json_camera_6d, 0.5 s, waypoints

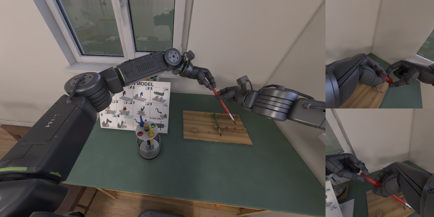R 229 -52 475, -57 10 82, 68 -50 53, 17, tips 12 24 105, 20 54 105, 5 53 105, -9 35 51, -18 33 47. L 202 -90 475, 57 82 -3, -70 48 -53, 1, tips 13 -31 105, 20 -43 106, 5 -45 105, -9 -34 53, -18 -33 47. Base. Camera 1396, 0 -72 -69
{"right": {"position": [0.229, -0.052, 0.475], "rotation": [-0.466, -0.858, -0.217, 0.679, -0.503, 0.535], "gripper": 0.017, "thumb": [0.012, 0.024, 0.105], "index": [0.020, 0.054, 0.105], "middle": [0.005, 0.053, 0.105], "ring": [-0.009, 0.035, 0.051], "little": [-0.018, 0.033, 0.047]}, "left": {"position": [0.202, -0.090, 0.475], "rotation": [0.418, -0.322, -0.850, -0.704, 0.477, -0.526], "gripper": 0.001, "thumb": [0.013, -0.031, 0.105], "index": [0.020, -0.043, 0.106], "middle": [0.005, -0.045, 0.105], "ring": [-0.009, -0.034, 0.053], "little": [-0.018, -0.033, 0.047]}, "base": [0.000, 0.000, 0.000]}

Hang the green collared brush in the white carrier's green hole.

{"right": {"position": [0.257, -0.051, 0.467], "rotation": [-0.439, -0.886, -0.152, 0.730, -0.450, 0.515], "gripper": 0.026, "thumb": [0.012, 0.019, 0.105], "index": [0.020, 0.058, 0.105], "middle": [0.005, 0.058, 0.105], "ring": [-0.009, 0.034, 0.054], "little": [-0.018, 0.033, 0.048]}, "left": {"position": [0.187, -0.088, 0.461], "rotation": [0.438, -0.267, -0.859, -0.713, 0.479, -0.512], "gripper": 0.000, "thumb": [0.013, -0.034, 0.103], "index": [0.020, -0.041, 0.105], "middle": [0.005, -0.043, 0.105], "ring": [-0.009, -0.034, 0.052], "little": [-0.017, -0.034, 0.047]}, "base": [0.001, 0.000, 0.000]}
